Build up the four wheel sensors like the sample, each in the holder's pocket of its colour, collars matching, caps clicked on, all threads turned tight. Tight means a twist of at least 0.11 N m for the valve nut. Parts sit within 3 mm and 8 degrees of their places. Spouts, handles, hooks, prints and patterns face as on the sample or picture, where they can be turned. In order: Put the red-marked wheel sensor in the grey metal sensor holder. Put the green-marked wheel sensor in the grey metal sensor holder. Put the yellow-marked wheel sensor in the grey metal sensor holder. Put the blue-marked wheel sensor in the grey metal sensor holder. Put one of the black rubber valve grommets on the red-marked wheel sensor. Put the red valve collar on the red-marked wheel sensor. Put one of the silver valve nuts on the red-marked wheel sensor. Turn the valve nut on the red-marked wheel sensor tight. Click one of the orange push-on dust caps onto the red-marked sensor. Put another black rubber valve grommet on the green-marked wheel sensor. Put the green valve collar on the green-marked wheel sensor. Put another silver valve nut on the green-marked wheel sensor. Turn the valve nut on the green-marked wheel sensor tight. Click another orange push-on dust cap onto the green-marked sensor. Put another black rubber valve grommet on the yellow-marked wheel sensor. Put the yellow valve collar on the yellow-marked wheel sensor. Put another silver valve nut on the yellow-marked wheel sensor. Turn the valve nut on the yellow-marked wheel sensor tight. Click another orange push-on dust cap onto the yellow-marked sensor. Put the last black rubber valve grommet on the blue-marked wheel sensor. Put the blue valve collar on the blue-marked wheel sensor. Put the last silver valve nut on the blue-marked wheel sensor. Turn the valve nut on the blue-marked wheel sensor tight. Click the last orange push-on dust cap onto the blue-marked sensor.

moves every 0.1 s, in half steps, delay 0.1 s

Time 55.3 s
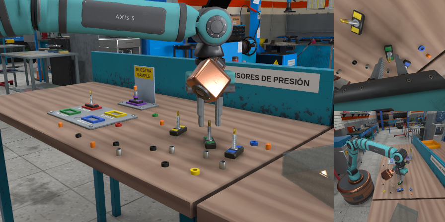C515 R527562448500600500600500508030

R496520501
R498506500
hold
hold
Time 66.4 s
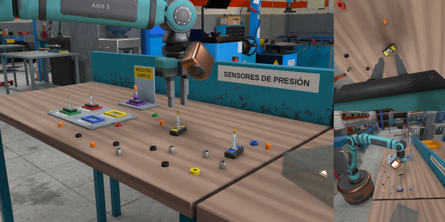C515 R508554473500600500584500554030

R500542498
R500556498
R498554500
R498540500
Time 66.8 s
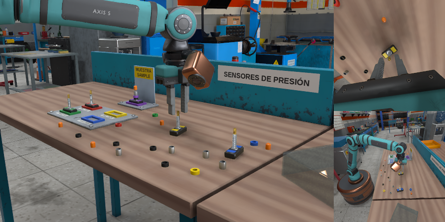C515 R509561473500600500584500554030

R498522500
hold
hold
hold
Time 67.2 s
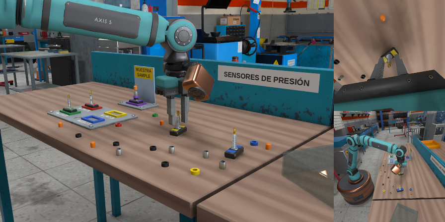C515 R509566473500600500584500554030

R498498500500500500470
hold
hold
R498496498
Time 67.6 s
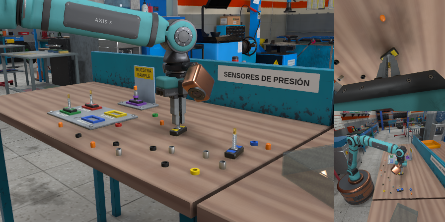C515 R509567473500600500584500554007

R498494498
R496484501
R493474506
R482464514500492500500
R470462525500484500500
